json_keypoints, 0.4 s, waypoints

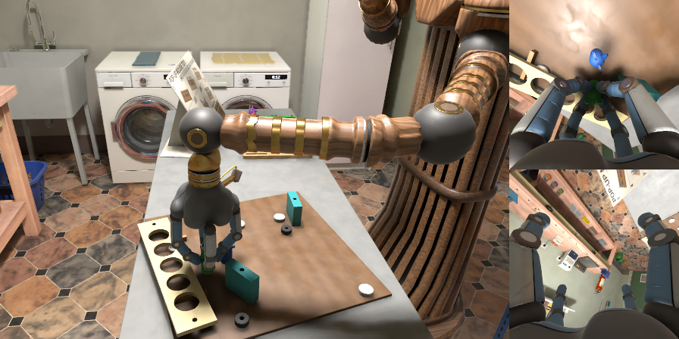R 774 -204 614, 57 3 -82, -1 100 3, 195, tips 0 -110 179, 109 0 179, 0 109 179, -109 0 179. L 817 426 64, 0 0 -100, -100 1 0, 20, tips 0 19 178, 20 0 177, 0 -20 178, -20 0 177. Base. Camera 897 1077 611, -23 -85 -46, -97 25 3
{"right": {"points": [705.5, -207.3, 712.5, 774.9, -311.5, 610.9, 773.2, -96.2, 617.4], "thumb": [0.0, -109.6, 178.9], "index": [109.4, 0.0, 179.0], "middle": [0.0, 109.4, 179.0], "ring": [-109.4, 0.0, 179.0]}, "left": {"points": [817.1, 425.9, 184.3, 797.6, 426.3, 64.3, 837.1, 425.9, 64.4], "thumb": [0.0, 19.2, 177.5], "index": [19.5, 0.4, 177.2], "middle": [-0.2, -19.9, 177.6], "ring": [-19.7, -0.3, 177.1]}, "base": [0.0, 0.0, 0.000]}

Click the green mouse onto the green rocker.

{"right": {"points": [704.6, -207.9, 712.9, 774.0, -311.9, 611.2, 772.3, -96.6, 617.9]}, "left": {"points": [804.0, 390.9, 254.4, 792.3, 393.2, 134.4, 816.6, 388.6, 134.5], "thumb": [0.0, 0.2, 165.6], "index": [-7.0, 0.4, 160.2], "middle": [-0.2, 8.1, 159.7], "ring": [6.3, -0.3, 160.1]}, "base": [0.0, -0.2, 0.000]}
